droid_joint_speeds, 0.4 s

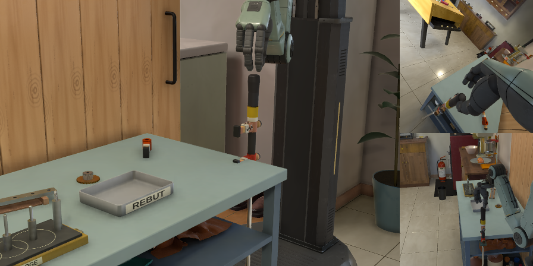R joints -23 9 131 -1 -103 1, 507 201 259, 0 1 -100, 93 37 0, 50, tips 20 21 148, 31 90 150, 8 91 150, -13 48 79. Torso joints 732. Camera 1701 1033 482, -73 -63 -28, -65 76 1

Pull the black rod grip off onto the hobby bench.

[0.07, -0.02, 0.02, 0.05, 0.00, -0.06, 0.56, 0.000, 0.003, 0.000, 0.001, 0.004, 0.000, 0.000, 0.000, 0.000, 0.000, 0.000, 0.000, 0.000]
